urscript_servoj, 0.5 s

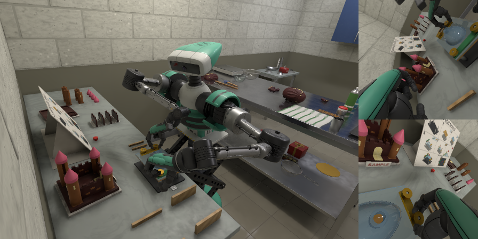R joints 117 -5 -98 107 92 -112 161, 335 71 88, 1 -1 -100, 61 -80 2, 19, tips 7 32 123, 25 62 124, 8 69 125, -10 42 56, -22 41 51. L joints 101 82 -78 88 133 -74 -87, 519 366 187, 39 -13 -91, -4 99 -16, 16, tips 17 -26 107, 17 -69 108, 6 -44 74, -10 -40 66, -21 -39 60. Torso joints 206. Base. Camera 770 787 658, -55 -70 -45, -80 59 7
servoj([2.0495, -0.0936, -1.7125, 1.8612, 1.6141, -1.9559, 2.8053]) # right
rq_move(206) # right
set_thumb([0.007, 0.032, 0.123]) # right
set_index([0.025, 0.062, 0.124]) # right
set_middle([0.008, 0.069, 0.125]) # right
set_ring([-0.010, 0.042, 0.056]) # right
set_little([-0.022, 0.041, 0.051]) # right
servoj([1.7667, 1.4231, -1.3642, 1.5445, 2.3128, -1.2987, -1.5260]) # left
rq_move(214) # left
set_thumb([0.017, -0.026, 0.107]) # left
set_index([0.017, -0.069, 0.108]) # left
set_middle([0.006, -0.044, 0.074]) # left
set_ring([-0.010, -0.040, 0.066]) # left
set_little([-0.021, -0.039, 0.060]) # left
set_torso([0.206])
set_base([0.000, 0.000, 0.0000])

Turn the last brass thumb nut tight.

servoj([2.0515, -0.0998, -1.7075, 1.8572, 1.6213, -1.9625, 2.8189]) # right
rq_move(246) # right
set_thumb([0.016, 0.036, 0.122]) # right
set_index([0.025, 0.060, 0.123]) # right
set_middle([0.008, 0.066, 0.124]) # right
set_ring([-0.010, 0.043, 0.056]) # right
servoj([1.7659, 1.4307, -1.3637, 1.5498, 2.3161, -1.2984, -1.5290]) # left
set_thumb([0.017, -0.025, 0.107]) # left
set_little([-0.021, -0.039, 0.059]) # left
set_base([0.000, 0.000, -0.0004])
